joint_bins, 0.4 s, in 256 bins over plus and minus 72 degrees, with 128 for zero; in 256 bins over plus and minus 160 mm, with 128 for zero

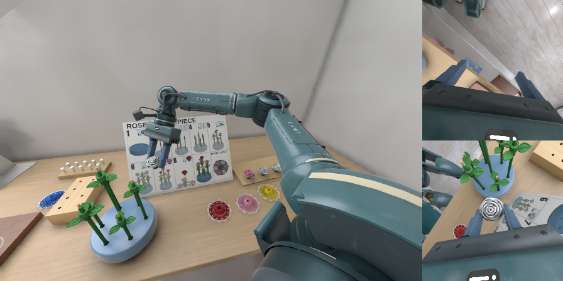R joints 105 47 -99 86 -52 83 -70, 483 -176 191, -15 47 -87, 96 29 -1, 44. L joints 126 79 -109 124 -75 100 -134, 338 331 189, 0 0 -100, 0 100 0, 110. Torso joints 323. Base. Head -43 30. Camera 96 -61 477, 64 -59 -50, -68 -73 0

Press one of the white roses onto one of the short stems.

124 109 131 109 130 137 114 80 128 128 128 128 128 128 128 255 128 128 128 128 128 128
